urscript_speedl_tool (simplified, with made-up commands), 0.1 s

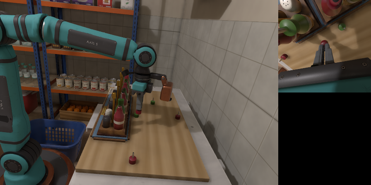R 35 356 677, 0 100 0, 29 0 96, 5. Camera 472, 4 39 92, 100 -9 0

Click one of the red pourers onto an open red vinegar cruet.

speedl(in_tool([0.169, 0.070, -0.178, 0.00, 0.00, 0.00]), a=5)
rq_move(255)
